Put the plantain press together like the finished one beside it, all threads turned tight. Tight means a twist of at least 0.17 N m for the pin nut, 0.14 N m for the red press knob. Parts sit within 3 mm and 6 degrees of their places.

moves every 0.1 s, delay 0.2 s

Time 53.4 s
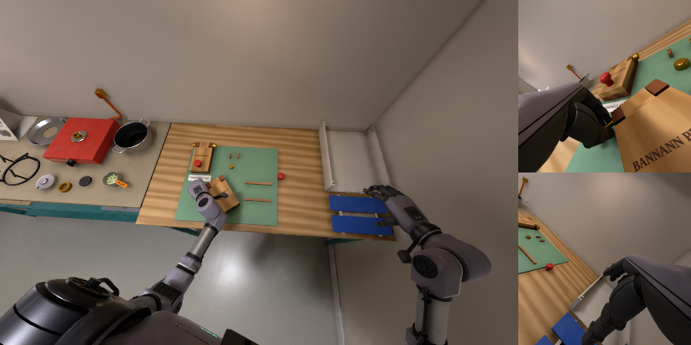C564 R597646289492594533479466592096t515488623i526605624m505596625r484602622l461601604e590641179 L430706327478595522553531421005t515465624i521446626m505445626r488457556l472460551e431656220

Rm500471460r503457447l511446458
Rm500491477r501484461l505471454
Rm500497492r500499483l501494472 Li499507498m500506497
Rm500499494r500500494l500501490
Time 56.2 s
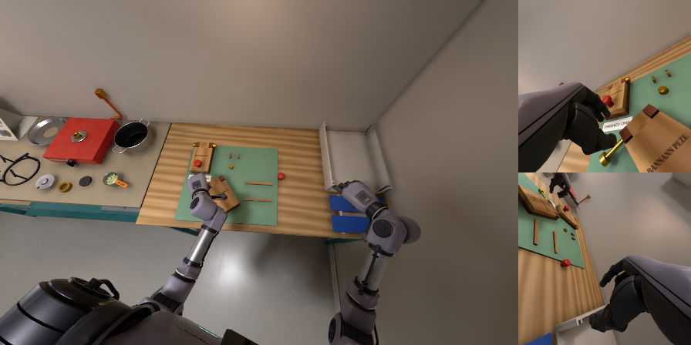C564 R578665311510584553425471560031t515515624i523576626m505543574r489540566l473537559e558653206 L440686328486595528528531409031t515476625i522430626m505430626r489460566l473462559e433655214

R478522524507484486500t499500500m500501500r500501500l500500501 L524465512501533498500
R486515517505488490500t499502501m500500501r500500501l500500501 L525465512501533498500
R491510510503492493500t501515498i499488497m500499499r500500499l500500499 L524465512500533498500
R496504505t500501500i500501500m500499500r500499500l500500499 L525465512500534498500
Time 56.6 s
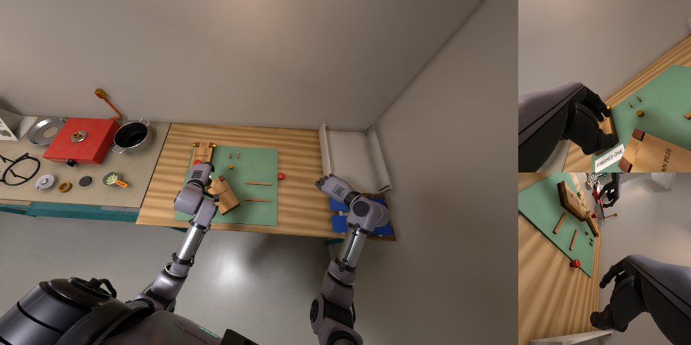C564 R570674322512576563409482538029t515515624i523574626m505544574r489541566l473538560e549652215 L450671333501595532486532406031t515476625i522430626m505430626r489460566l473462559e424655220

R498502502501499499500t501503500i500499500 L525465513500534498500
Rt500495501i501507502l500500501 L524466513500533498500
R501500500 L523467513500532498500
Ri500502500 L520471511500528498500
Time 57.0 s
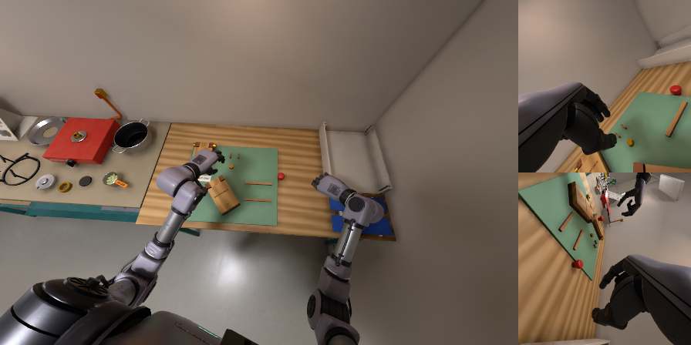C564 R568675324512575565408485535022t515521624i523572625m505543574r489540566l473538559e548651217 L461657337517594528445533423031t515476625i522430626m505430626r489460566l473462559e407650238

L516476509499523498500
L512483507499517498500
L507489506499510499500
R500500499 L503496503499505499500
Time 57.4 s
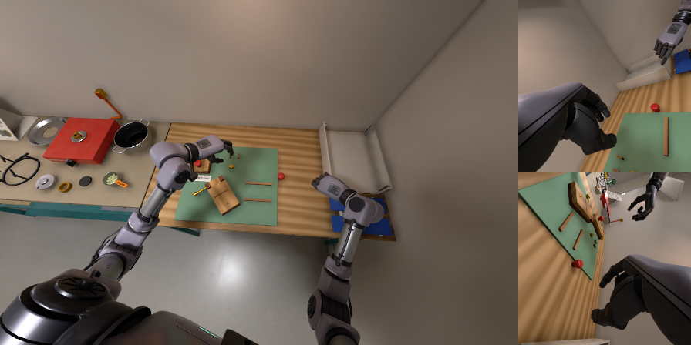C564 R569675324512575565408484535025t515519625i523574625m505543574r489540566l473538560e548651216 L469647341527594521423534446031t515476625i522430626m505430626r489460566l473462559e398642255

L501498501
hold
hold
hold
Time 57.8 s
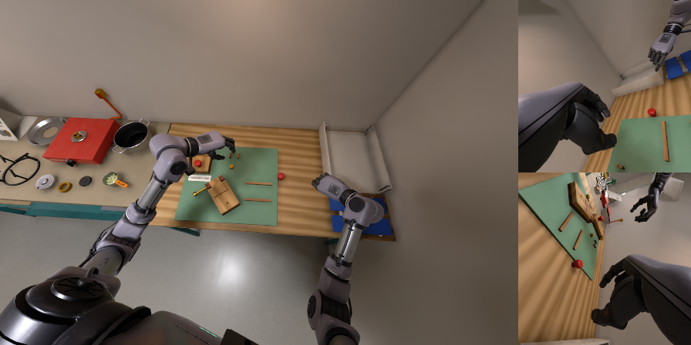C564 R569675323512575565408484535025t515519625i523574625m505543574r489540566l473538560e548652216 L470646341529594519421534449031t515476625i522430626m505430626r489460566l473462559e398641258

B501499505
B502496514
B504493525
B506491535
B508489545
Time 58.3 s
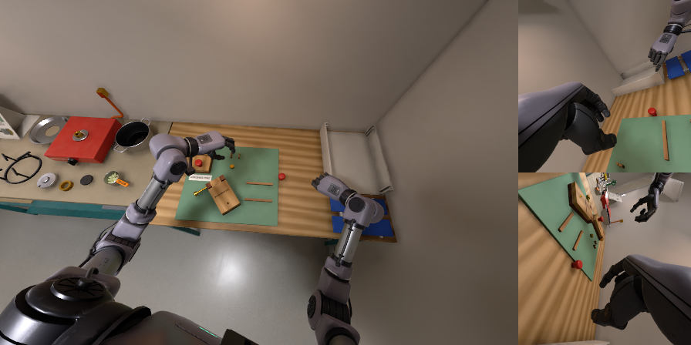C564 R567675325511575565407484533025t515519625i523574625m505543574r489540566l473538560e549652218 L468646341529594519422534448031t515476625i522430626m505430626r489460566l473462559e397641255

B510486554
B511484561
B512483569
B513482576
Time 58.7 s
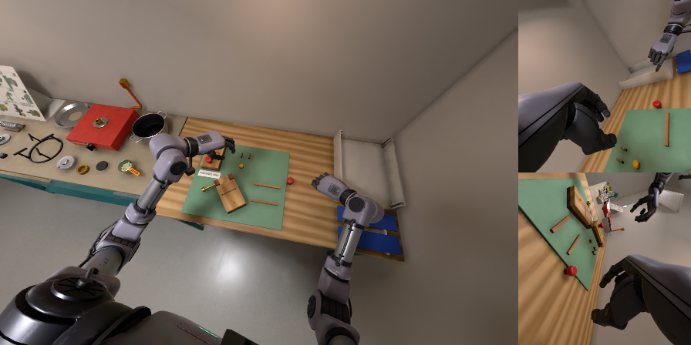C564 R564670325510575566406485532025t515519625i523574625m505543574r489540566l473538560e548646219 L464640339528594520423534446031t515476625i522430626m505430626r489460566l473462559e395636251

B514480580
B515479583
B516479584
B516479586
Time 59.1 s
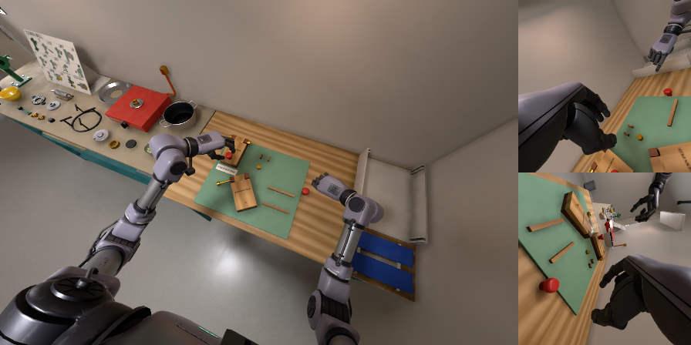C564 R562672326509575566406485530025t515519625i523574625m505543574r489540566l473538560e548648221 L462643339528594520424535445031t515476625i522430626m505430626r489460566l473462559e394638249

B515479584
B515480582
B514480579
B514481577
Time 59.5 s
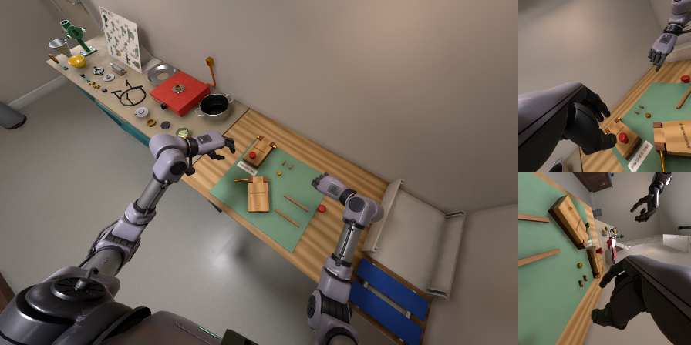C564 R568672325508575566406485530025t515519625i523574625m505543574r489540566l473538560e554648219 L468643337528594520424535445031t515476625i522430626m505430626r489460566l473462559e400638247

B512482570
B511484563
B510486555
B509489547
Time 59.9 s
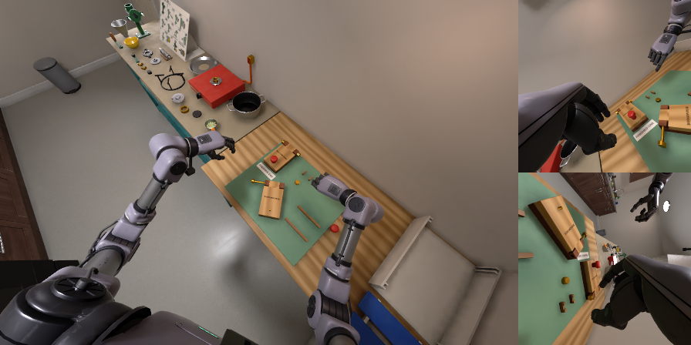C564 R564674326510575565406485532025t515519625i523574625m505543574r489540566l473538560e548651220 L465645341529594520423535447031t515476625i522430626m505430626r489460566l473462559e395640253

B506491536
B504493526
B502496515
hold
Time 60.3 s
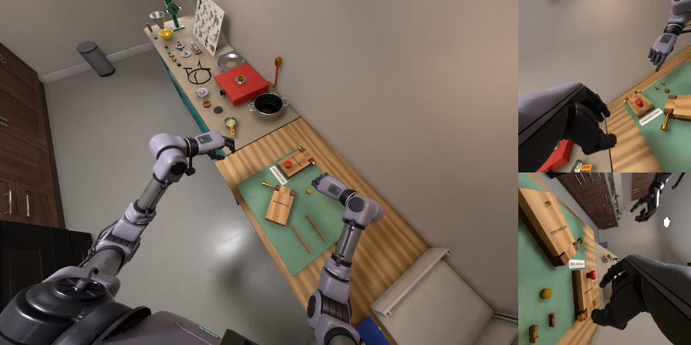C563 R568670326512575565407485534025t515519625i523574625m505543574r489540566l473538560e549646219 L469641343529594519421535449031t515476625i522430626m505430626r489460566l473462559e397636258

hold
hold
hold
hold
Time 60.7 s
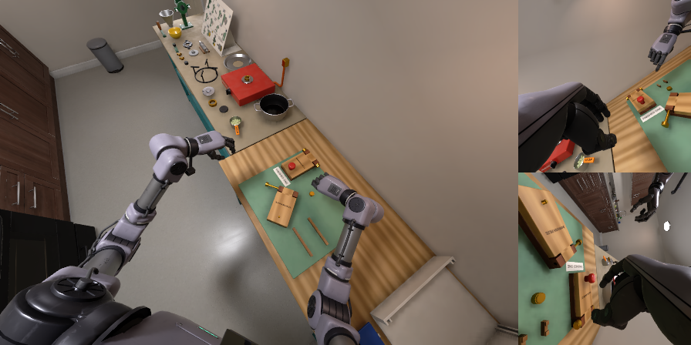C563 R570670324513575565408484536025t515519625i523574625m505543574r489540566l473538560e548646217 L471641343529594518420534450031t515476625i522430626m505430626r489460566l473462559e398636260

R500503500
R500507500
R500513500
R499519500
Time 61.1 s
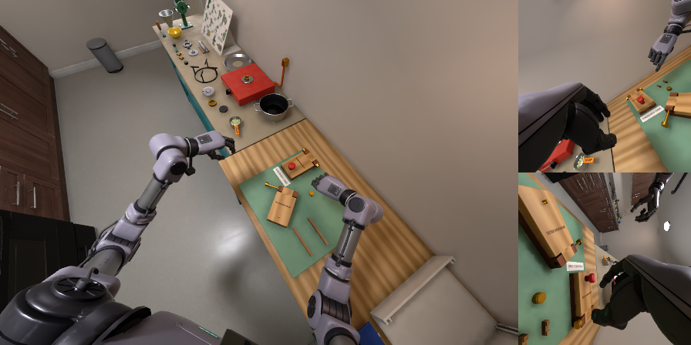C563 R570671324513575565408484536025t515519625i523574625m505543574r489540566l473538560e548646217 L471641343529594518420534450031t515476625i522430626m505430626r489460566l473462559e398636260

R499525500
R499530500
R500532500
R500532500
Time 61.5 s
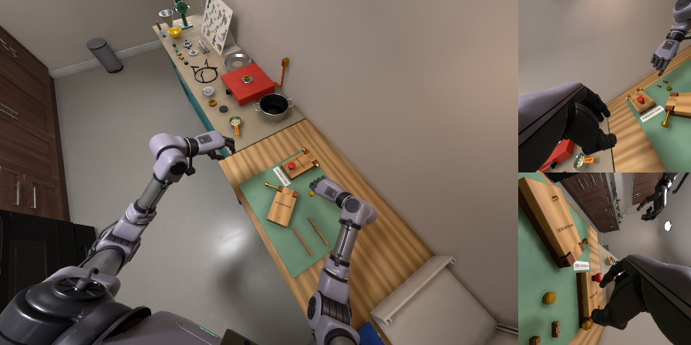C563 R569681324513575565408484536025t515519625i523574625m505543574r489540566l473538560e548647216 L471641343529594518420534450031t515476625i522430626m505430626r489460566l473462559e398636260

R500527500
R499521500
R499516500
R499510501
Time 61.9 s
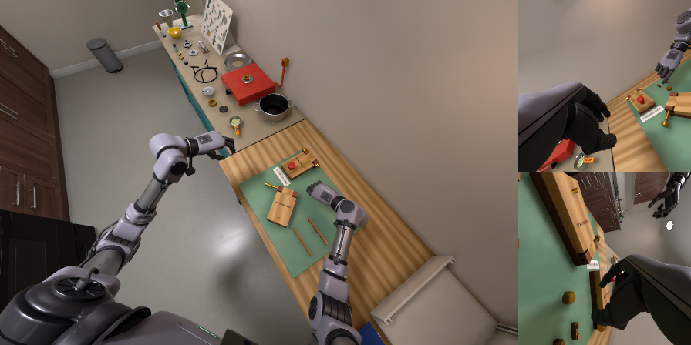C563 R569692324513575565408484536025t515519625i523574625m505543574r489540566l473538560e549646216 L471641343529594518420534450031t515476625i522430626m505430626r489460566l473462559e398636260

hold
R500501500500499500500
hold
hold
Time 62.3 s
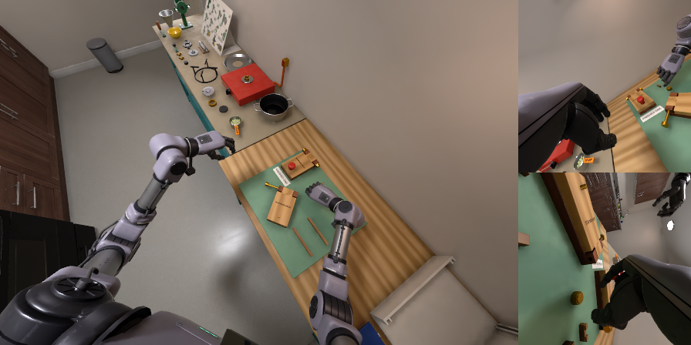C563 R569695324513575565408484536025t515519625i523574625m505543574r489540566l473538560e549646217 L471641343529594518420534450031t515476625i522430626m505430626r489460566l473462559e398636260

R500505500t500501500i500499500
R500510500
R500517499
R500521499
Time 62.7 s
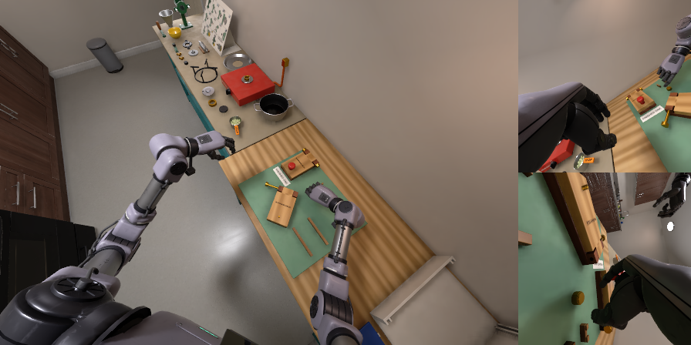C563 R569697324512575565408484535024t515520625i523573625m505543574r489540566l473538560e550646217 L471641343529594518420534450031t515476625i522430626m505430626r489460566l473462559e398636260

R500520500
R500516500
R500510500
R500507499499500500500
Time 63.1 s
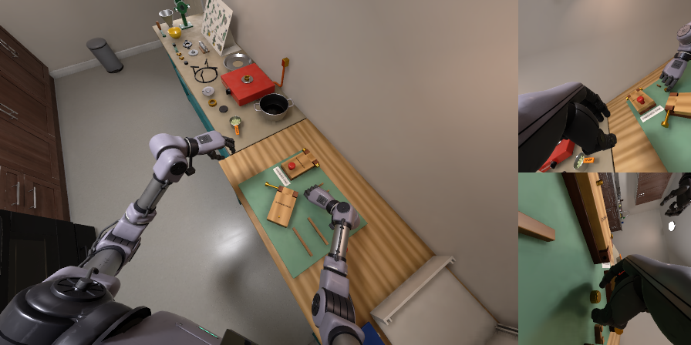C563 R569704324512575565408484535023t515520625i523573625m505543574r489540566l473538560e551645219 L471641343529594518420534450031t515476625i522430626m505430626r489460566l473462559e398636260

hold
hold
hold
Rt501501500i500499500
